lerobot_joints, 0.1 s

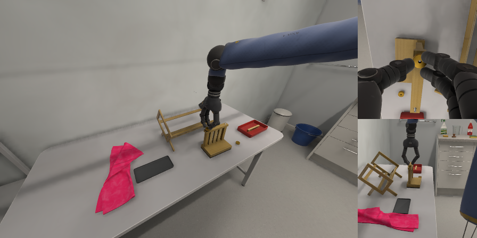R joints 120 19 -108 102 -76 26 130, 730 10 198, 0 0 -100, 74 67 0, 9, tips 0 -16 177, 15 16 179, -15 16 179. Torso joints 509. Base. Camera 142 21 596, 81 23 -54, 27 -96 0
{"j1.pos": 119.9, "j2.pos": 18.6, "j3.pos": -108.3, "j4.pos": 101.9, "j5.pos": -75.9, "j6.pos": 25.7, "j7.pos": 129.7, "grip.pos": 6, "thumb_x.pos": 0.0, "thumb_y.pos": -16.1, "thumb_z.pos": 176.8, "index_x.pos": 15.2, "index_y.pos": 15.6, "index_z.pos": 178.7, "middle_x.pos": -15.2, "middle_y.pos": 15.8, "middle_z.pos": 179.0, "t1.pos": 509.1, "forward.pos": 0.0, "left.pos": 0.0, "turn_left.pos": 0.0}

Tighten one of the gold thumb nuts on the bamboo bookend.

{"j1.pos": 119.9, "j2.pos": 18.6, "j3.pos": -108.4, "j4.pos": 101.8, "j5.pos": -75.9, "j6.pos": 25.8, "j7.pos": 129.1, "grip.pos": 7, "thumb_x.pos": 0.0, "thumb_y.pos": -18.1, "thumb_z.pos": 176.8, "index_x.pos": 15.2, "index_y.pos": 16.6, "index_z.pos": 177.7, "middle_x.pos": -15.2, "middle_y.pos": 16.8, "middle_z.pos": 178.0, "t1.pos": 509.2, "forward.pos": 0.0, "left.pos": 0.0, "turn_left.pos": 0.0}
